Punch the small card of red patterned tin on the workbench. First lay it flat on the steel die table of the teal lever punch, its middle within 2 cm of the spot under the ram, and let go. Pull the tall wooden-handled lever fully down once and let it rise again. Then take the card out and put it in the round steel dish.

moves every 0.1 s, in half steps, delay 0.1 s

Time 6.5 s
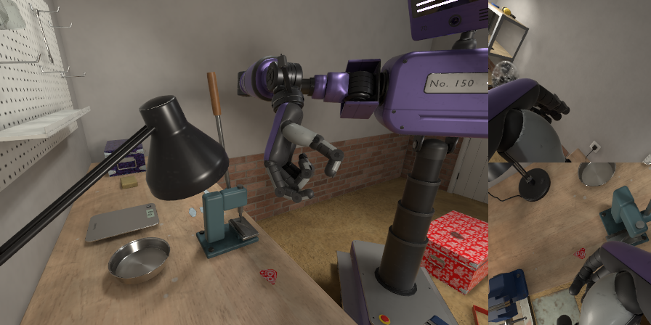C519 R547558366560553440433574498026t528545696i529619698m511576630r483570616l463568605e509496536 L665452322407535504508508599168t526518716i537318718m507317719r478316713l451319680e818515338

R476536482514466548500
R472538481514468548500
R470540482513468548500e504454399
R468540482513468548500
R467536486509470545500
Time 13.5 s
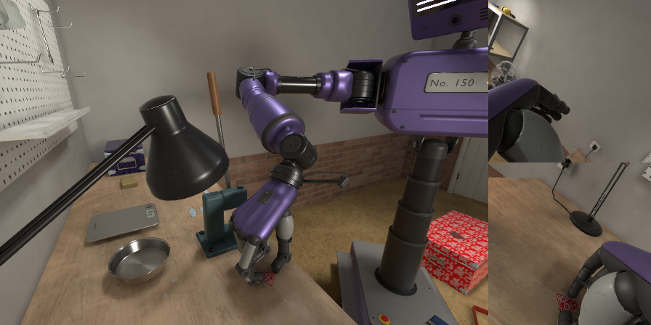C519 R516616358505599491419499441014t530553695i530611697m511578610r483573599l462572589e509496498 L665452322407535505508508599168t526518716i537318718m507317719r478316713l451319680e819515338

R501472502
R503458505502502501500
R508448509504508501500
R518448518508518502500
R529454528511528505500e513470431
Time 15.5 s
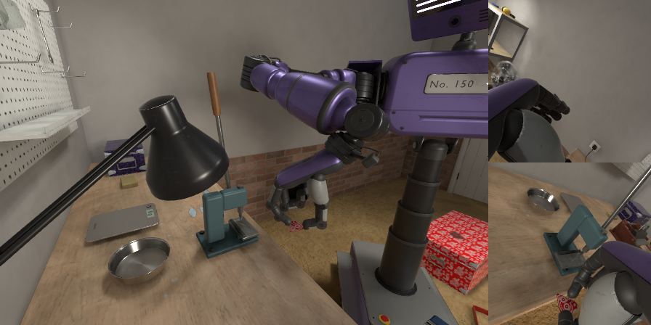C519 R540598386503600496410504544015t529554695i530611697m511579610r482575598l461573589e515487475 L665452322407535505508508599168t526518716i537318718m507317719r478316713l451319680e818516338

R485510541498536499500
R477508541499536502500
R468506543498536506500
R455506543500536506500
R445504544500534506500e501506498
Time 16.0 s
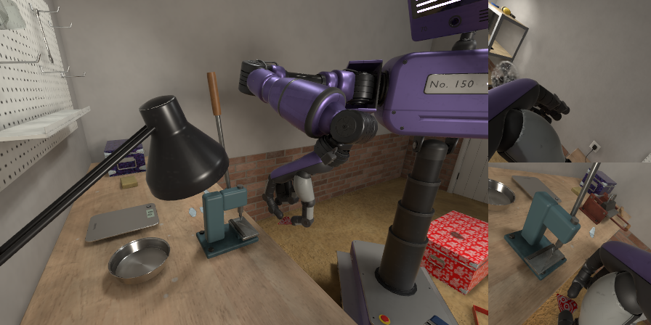C519 R534600396497600492431504572015t529554695i530611697m511579610r482575598l461573589e513491480 L665452322407535505508508599168t526518716i537318718m507317719r478316713l451319680e818516338

R434502545502534507500
R430498543503532509500
R442496532504524507500
R462498522503516505500
R482498511
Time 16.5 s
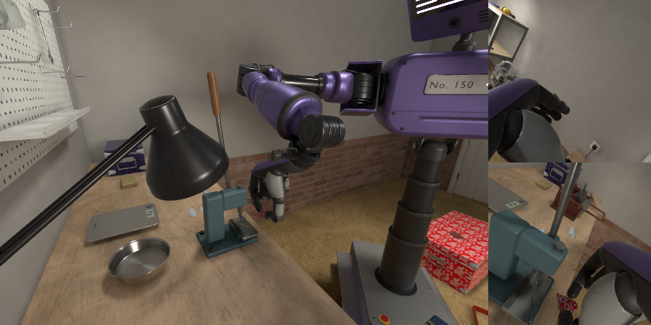C519 R516601406490599494454501589015t529554695i530611697m511579610r482575598l461573589e511492489 L664452322407535505508508599168t526518716i537318718m507317719r478316713l451319680e818516338

R494498505
hold
R501498502501500502500
R499498502
R490500497
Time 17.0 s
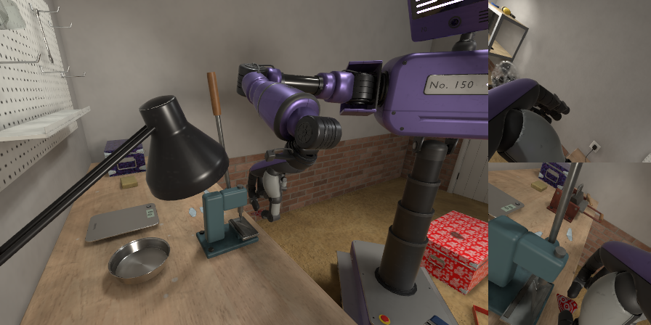C519 R515601407488599495456499590015t529554695i530611697m511579610r482575598l461573589e511493489 L665452322407535505508508599168t526518716i537318718m507317719r478316713l451319680e818516338

R479504494
R467506490
R462506486
R461504484
R464504487
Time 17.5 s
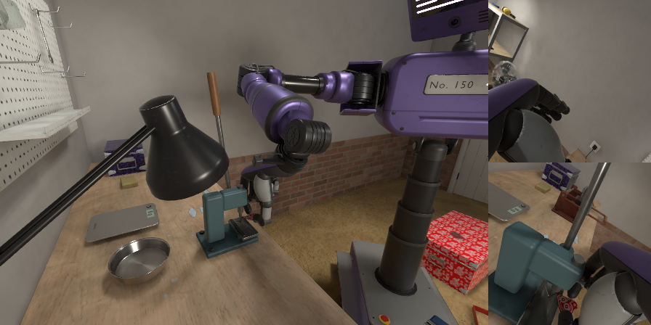C519 R507602404489599496456499590015t529554695i530611697m511579610r482575598l461573589e511493487 L665452322407535504508508599168t526518716i537318718m507317719r478316713l451319680e818516338

R477508493
R490512497t501505499i500494498r500500499
R498508501
hold
hold
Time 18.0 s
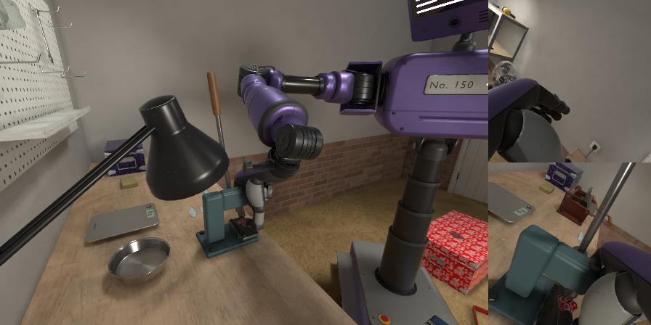C519 R502605402489599496456499590015t530553696i530610697m511579610r482575598l461573589e511494486 L665452322407535505508508599168t526518716i537318718m507317719r478316713l451319680e818516338

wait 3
Rt500503499i500497499
Rt500499500i500499500l500500501
Rt500498500i500502500l500500501
Rt500497500i500503500l501500500
Rt500496500i500504500l501500500
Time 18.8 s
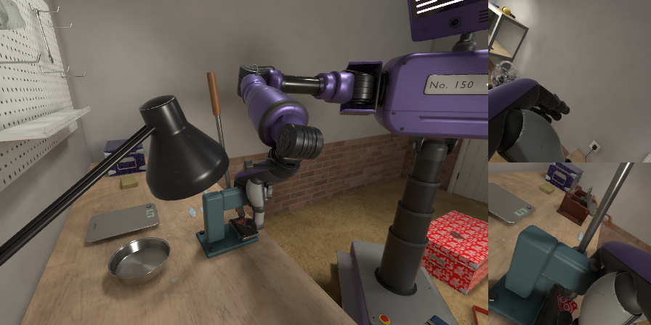C519 R502605402488599495455499590015t530553696i530610698m511579610r482575598l461573590e511494486 L665452322407535505508508599168t526518716i537318718m507317719r478316713l451319680e818516338

hold
R501498502
Rt500498500
hold
Rr501500500l499500500
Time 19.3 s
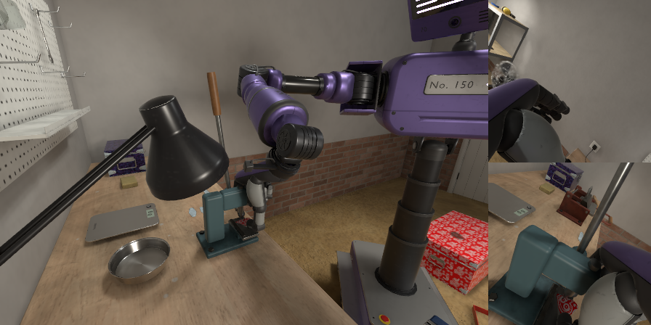C519 R502605402488599495455499590022t530548695i530614698m511579610r482575598l461573589e511494486 L665452322407535505508508599168t526518716i537318718m507317719r478316713l451319680e818516338

Rt499500500i500498499m500498519r500495517l502496514
Rt499504499i500494498m500498515r500496512l503496511
Rt500507498i501491497m500500505r499500503l502499503
Rt500500501i499503501m500500504r500500504l500500503
Rm500500504r500498505l500500503
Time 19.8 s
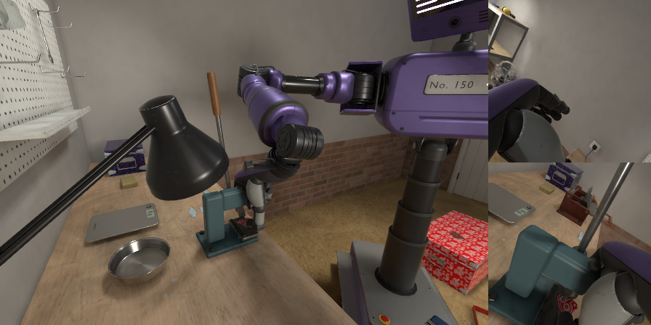C519 R502605402488599495455499590013t529552694i530608695m511577622r483572608l462569598e511494486 L665452322407535505508508599168t526518716i537318718m507317719r478316713l451319680e818516338

R501496502t499493501i498510502m500500504l501498505
R501492502t500494500m500500504r500500503l501500503
R501488502
R503486503t500499500i500501500
R519486512
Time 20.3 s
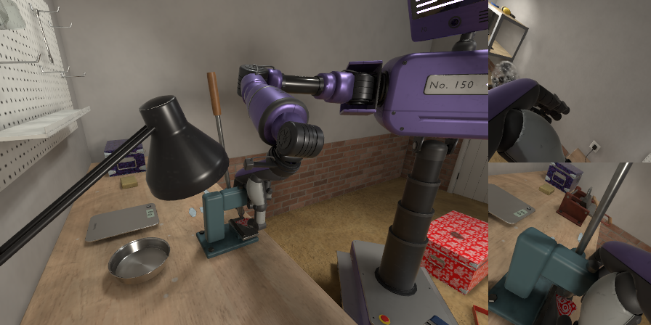C519 R503603402488599495455499590026t529545695i529619698m511576630r483570616l463569604e511494486 L665452322407535505508508599168t526518716i537318718m507317719r478316713l451319680e818516338

R543488524
R552486535494496500500
R545482545483490501500e492496548
R527482550475484501500
R511484547471482498500
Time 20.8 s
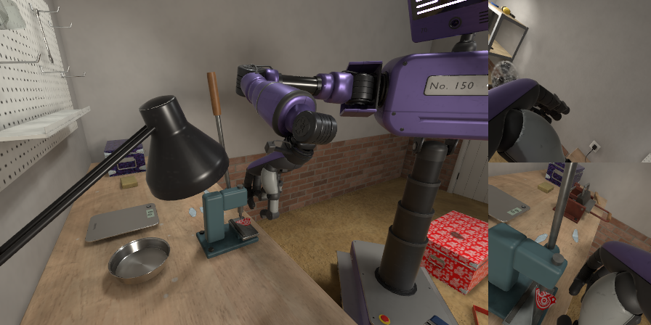C519 R513600409487598485450507586026t529545696i529619698m511576630r483570616l463569605e509493496 L665452322407535505508508599168t526518716i537318718m507317719r478316713l451319680e818516338

R498484539470484497500e494514607
R492488533470488497500e501520601
R491490529470490497500e507528600
R487492528470492497500
R486490525468492496500
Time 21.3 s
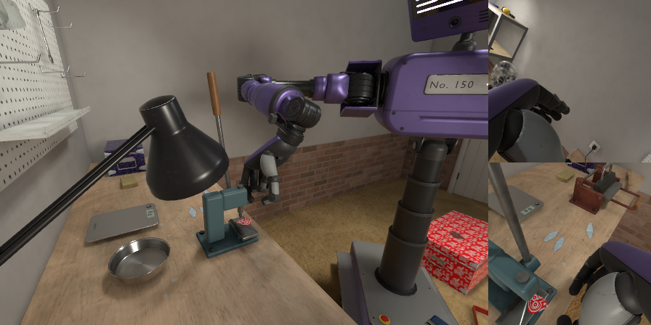C519 R513596416492588454438532572026t529545696i529619698m511576630r483570616l463569605e509501534 L665452322407535505508508599168t526518716i537318718m507317719r478316713l451319680e818516338

R484488524465490498500
R482486524465490500500e535524603
R480482525465490500500e542510596
R479480527466488502500
R477478526465484506500
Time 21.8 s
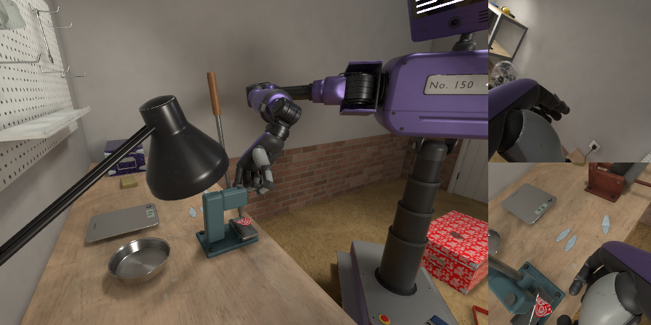C519 R508591419499569428432552551026t529545696i529619698m511576630r483570616l463569605e521511571 L665452322407535505508508599168t526518716i537318718m507317719r478316713l451319680e818516338

R475472528466482508500
R472468529465480512500e565526581
R473464527466478517500
R473460527469476520500
R473454525473476521500
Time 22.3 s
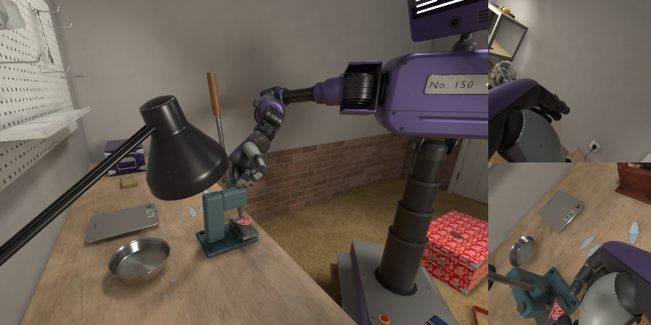C519 R502581424510544411418555517026t529545696i529619698m511576630r483570616l463569605e544517602 L665452322407535505508508599168t526518716i537318718m507317719r478316713l451319680e818516338

R473446521474478523500
R470436516475480526500
R468426509477480528500
R464414501477480526500
R460406494478482525500
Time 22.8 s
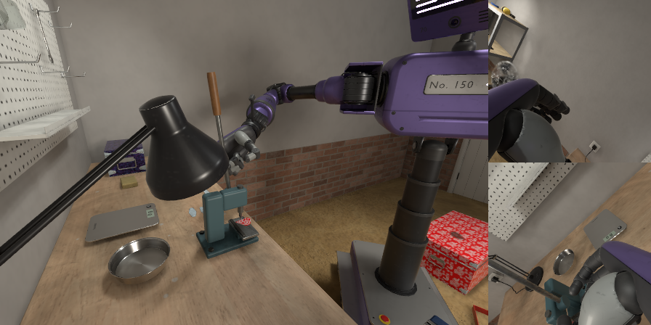C519 R495562426524526406407533485026t529545696i529619698m511576630r483570616l463569605e555511613 L665452322407535505508508599168t526518716i537318718m507317719r478316713l451319680e818516338

R459410490481488519500
R460420488483492514500
R462428488484492510500
R467440492488494505500e455466455
R470452495492496500500e459468456
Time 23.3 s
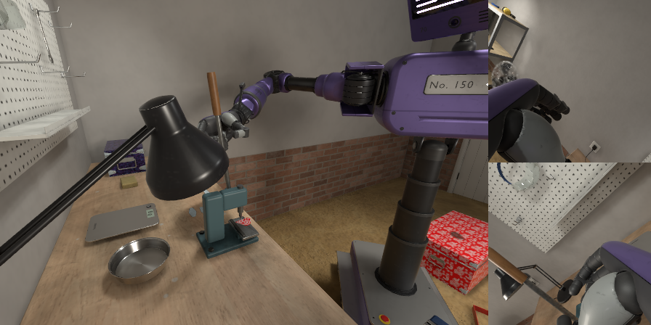C519 R486539423534516408406515468026t529545696i529619698m511576630r483570616l463569605e549493607 L665452322406535504508508599168t526518716i537318718m507317719r478316713l451319680e818516338

R475458494492496500500e461480457
R474456496492496500500
R474458496494496500500
R477460493496494501500
R481462494496492499500
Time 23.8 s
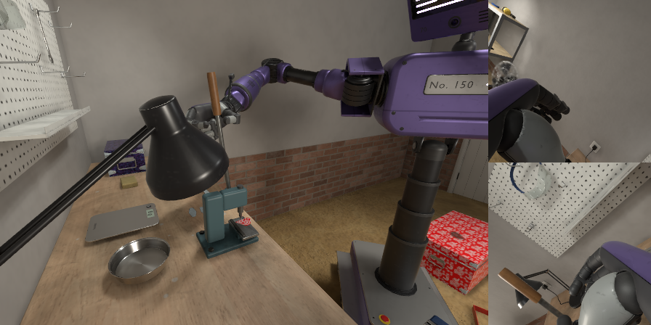C519 R479527421541512409409513461026t529545696i529619698m511576630r483570616l463569605e544477599 L664452322407535504508508599168t526518716i537318718m507317719r478316713l451319680e818516338

R481462494499492498500
R481462494499492498500
R483462495498492499500
R481458492496488499500
R477452487497484497500e457492437
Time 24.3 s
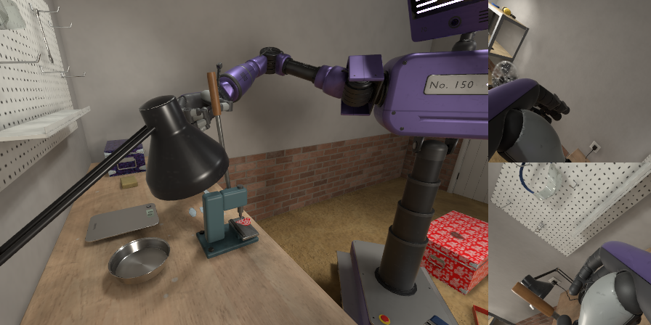C519 R475516418550510414414514451026t529545696i529619698m511576630r483570616l463569605e540465590 L665452322407535504508508599168t526518716i537318718m507317719r478316713l451319680e818516338

R476450484497480495500
R476448482495480496500
R474446484489478495500
R471446485483474493500
R476464490483480495500
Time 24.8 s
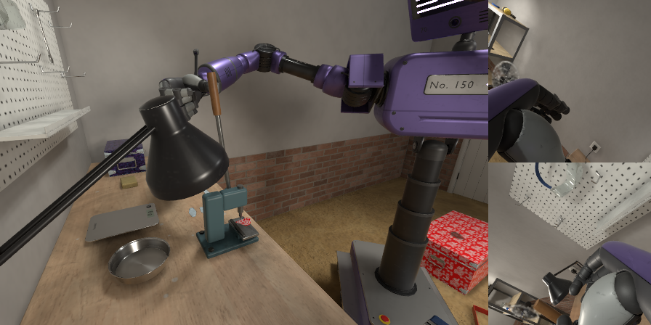C519 R470501414569504428428515432026t529545696i529619698m511576630r483570616l463569605e530463575 L665452322406535504508508599168t526518716i537318718m507317719r478316713l451319680e818516338

R484482497485490495500
Re474536469
R503492503
hold
hold
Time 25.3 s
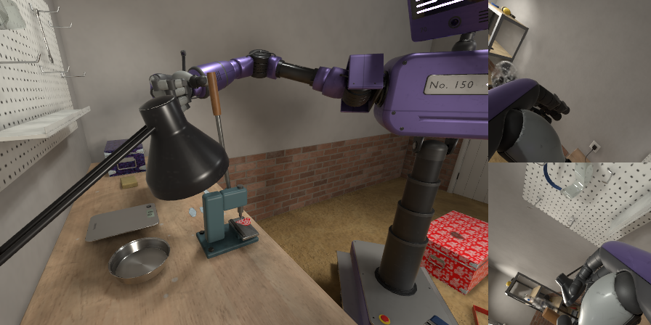C519 R467497413575496434434511425026t529545696i529619698m511576630r483570616l463569605e523471567 L665451322407535505508508599168t526518716i537318718m507317719r478316713l451319680e818516338

hold
hold
Rt500499501i500502502
Rt500491511i499514513m499501517r500499506l500499501
Rt499470521i501536521m497513550r499501539l503493518
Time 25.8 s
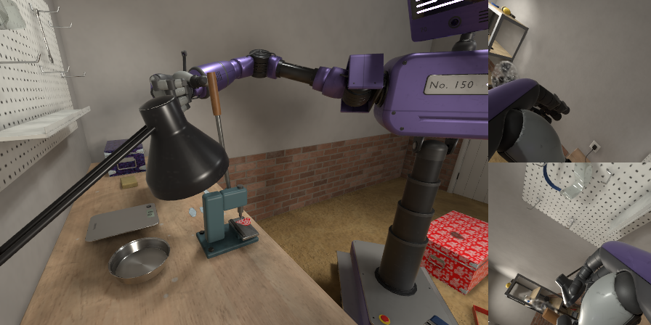C519 R467497413574496433434511426028t529544697i529621700m511576631r483570616l463569605e524470567 L665452322407535505508508599168t526518716i537318718m507317719r478316713l451319680e818516338

Rt498449519i504551516m496559579r494542584l499512562
Rt498450508i507540506m497592565r493600585l490565582
Rt499468499i507519500m499579532r496598549l485613550
Ri505507499m501541505r502558509l489593509
Ri502505499m500521500r502523497l499537492
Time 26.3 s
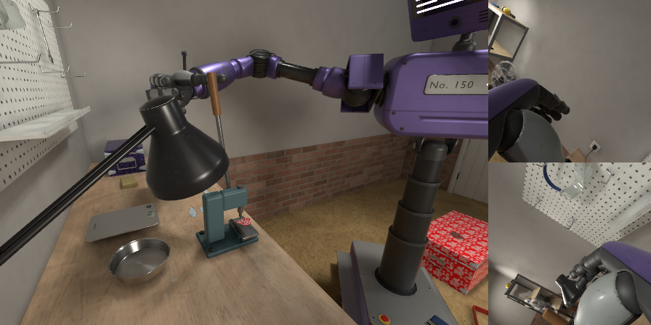C519 R467497413574496433434511426163t526483717i536678719m507668720r477666715l451656691e524470568 L665452322407535505508508599168t526518716i537318718m507317719r478316713l451319680e818516338

Rr501514498l500513493
Rm500507500l500507496
Rr500504500
R509498499t500512502i500493501m500493500r500491500l500497502
R520498489t500516502i500488501m500488500r500488500l501492505e486500471
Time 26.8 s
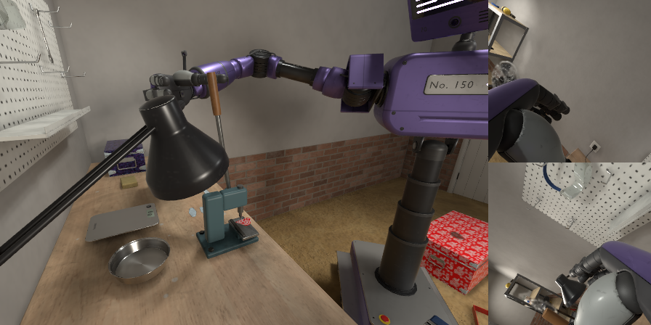C519 R467497413574496433434511426168t526482716i537680719m507683719r478684713l451680680e524470567 L665452322407535505508508599168t526518716i537318718m507317719r478316713l451319680e818516338

R542496473t500514501m500488500r500488500e490482465
R567494452t500509499i500496498m500488500r500488500l501492504e492478466
R583492440500500500500t500509499i500494499m500488500r500488500l500490504e491490474
R588492439t500503500i500490500m500488500r500489500l500490504
R585492455t500504500i500491500m500495500r500495500
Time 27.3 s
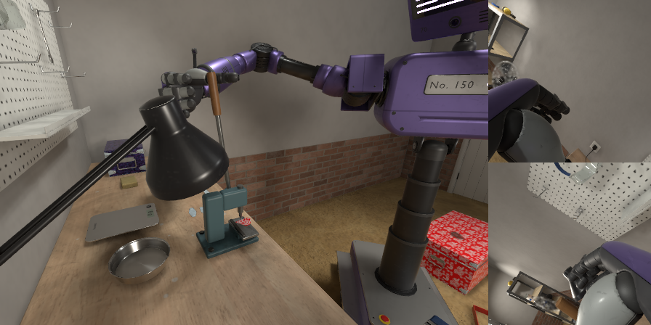C519 R482496401575495434434511425132t527504718i536664720m507662719r478662713l452664688e525463565 L665452322407535504508508599168t526518716i537318718m507317719r478316713l451319680e818516338

R576492484i500497500m500497500r500498500l500498501
R571490513499500504500t500501500i500502500
R570492536495500511500t500508501i500497500m500496500
R575500548490498518500t499502500i500501500m500499500
R583506549487496523500t500508500i500497500m500499500l500501500
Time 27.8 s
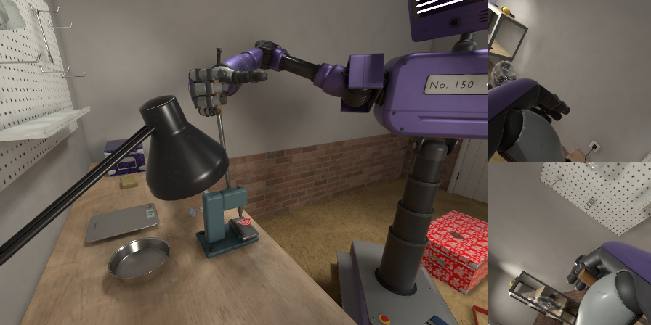C519 R501495401573497432432505427120t527510718i536657720m507656719r479658713l452662689e531459573 L665452322407535505508508599168t526518716i537318718m507317719r478316713l451319680e818516338

R588514546484494524500t500496500i500499500m500501500l500499500
R590520547484492524500t500496500
R588526546484490524500l500499500e493540515
R587532543484490524500
R585538543484490524500l499503499
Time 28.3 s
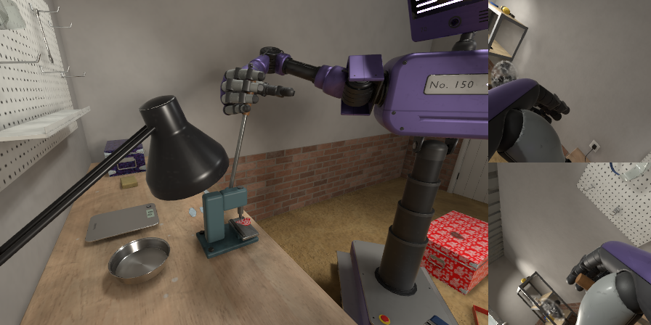C519 R524501413572505431434477429123t526507718i536657720m507656719r479658713l453656691e539464589 L665452322407535505508508599168t526518716i537318718m507317719r478316713l451319680e818516338

R581544542484490524500
R580550539484490524500
R576556538484490524500l498506498
R572560537486488525500l498506498
R569566536486488525500l498505498
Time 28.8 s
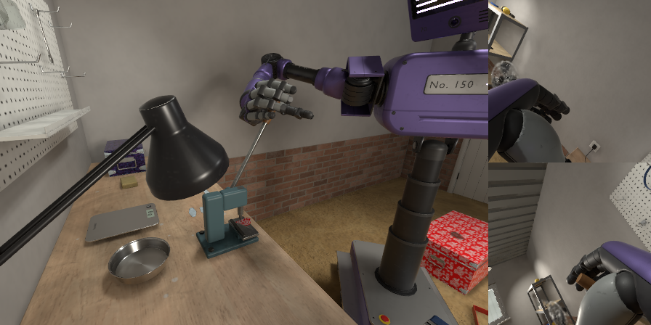C519 R545515424571512430444449435123t526507718i536656720m507656719r479658713l452660690e543472597 L665452322407535505508508599168t526518716i537318718m507317719r478316713l451319680e818516338

R563570532487488523500l499502499
R556570528487488521500e456544466
R549568523489488522500
R542562521492488519500l499503499
R536556517495490515500
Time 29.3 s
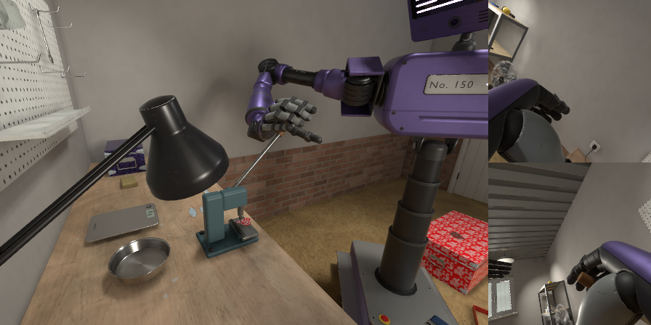C519 R559533431569518430460429442123t526507718i536656720m507656719r479658713l451664688e540479597 L664452322407535505508508599168t526519716i537318718m507317719r478316713l451319680e818516338

R535554515496490511500l500496502
R536552513498492506500l500495502
R536550511499494502500l500493503
R529540507496496499500l500494502
R517530507498496501500l500495502
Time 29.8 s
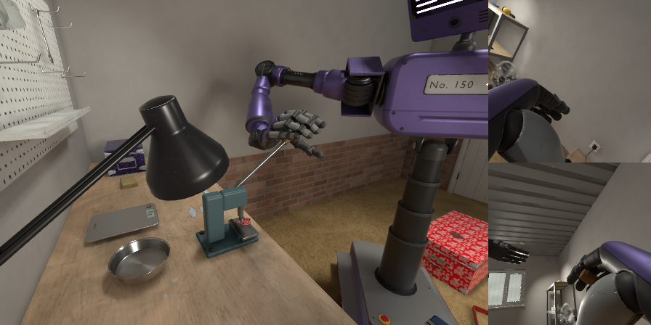C519 R565545435568524431473421446123t526507718i536657720m507657719r479658713l450666687e536483592 L665452322407535505508508599168t526518716i537318718m507317719r478316713l451319680e818516338

R512532508499494504500l501496502
R512532508498494506500l500496502
R511530505498494506500l501491503
R509526505498496506500
R509522505499496504500l501495502
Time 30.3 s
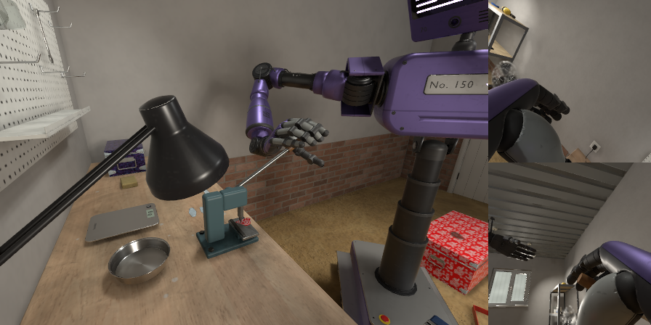C519 R568553436568525431479417449123t526507718i536657720m507657719r479658713l452658691e532486588 L665452322407535505508508599168t526518716i537318718m507317719r478316713l451319680e818516338

R509520505499496502500l501495502
R509518505l501495502
hold
hold
R511512504503500490500
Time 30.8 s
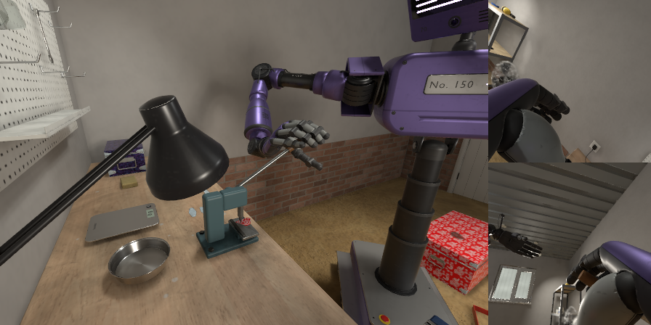C519 R568555437567528432485415450123t526507718i536656720m507657719r479658713l451662689e531487587 L664452322407535505508508599168t526518716i537318718m507317719r478316713l451319680e818516338

Rl502492502
hold
R510504501504500487500
R506490500506502481500e488518486
R499466496508504473500
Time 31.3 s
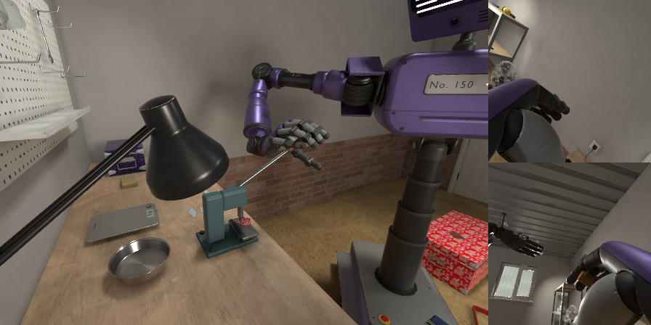C519 R567555436567530432486415449123t526507718i536656720m507657719r479658713l453656691e532486587 L664452322407535505508508599168t526518716i537318718m507317719r478316713l451319680e818516338

R485438489512504466500l501497501
R469418484515506465500l499506498
R460410481516506467500l498508498
R452412479516506469500l498508498
R447416475514508469500l498507498e503490503
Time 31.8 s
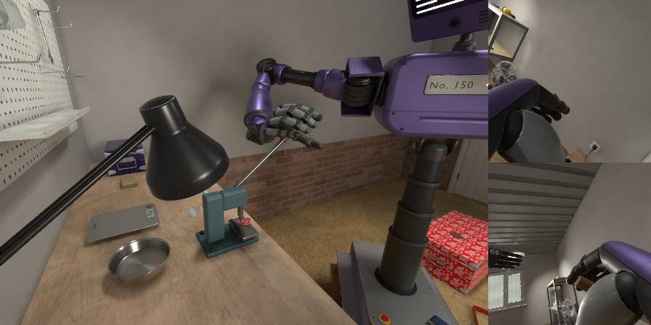C519 R560535432573521435465430438123t526507718i536656720m507657719r479658713l454654692e538480593 L665451322407535505508508599168t526518716i537318718m507317719r478316713l451319680e818516338

R441420474514508469500l498505498e499496498
R437424472514508469500
R432428469513508471500
R426432467513510471500
R425436466515510471500
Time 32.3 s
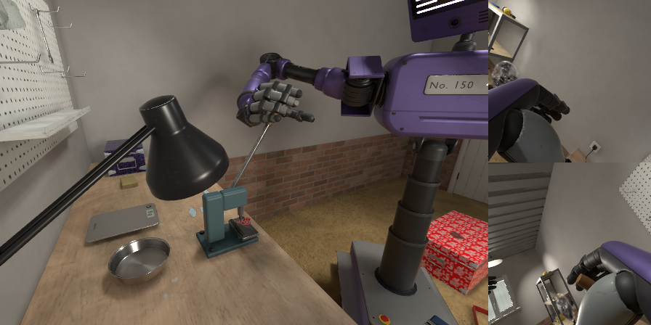C519 R544514423576513436448453429123t526507718i536656720m507657719r479658713l453657691e541472595 L665452322407535504508508599168t526518716i537318718m507317719r478316713l451319680e818516338

R421442465515510471500l498505498
R417448462515510471500l498506498
R414456461515510471500
R410462460517510472500l498507497
R408468459517510472500
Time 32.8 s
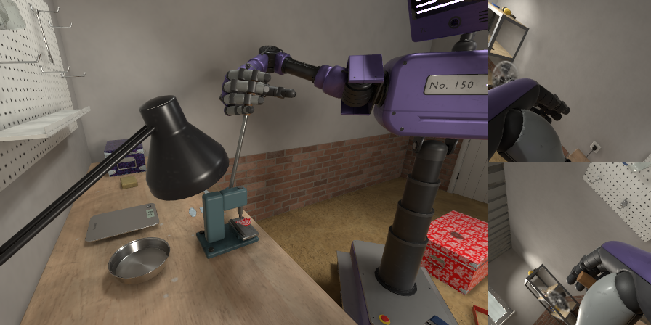C519 R522500411577505437438482423123t526507718i536656720m507657719r479658713l452661690e538463586 L665452322407535504508508599168t526518716i537318718m507317719r478316713l451319680e818516338

R409472457515510471500l499504498e456506438
R410480458515510473500e457510437
R409488462513510477500e456514432
R408498466509510486500l499506497e453532433
R409502484504510493500e458540445
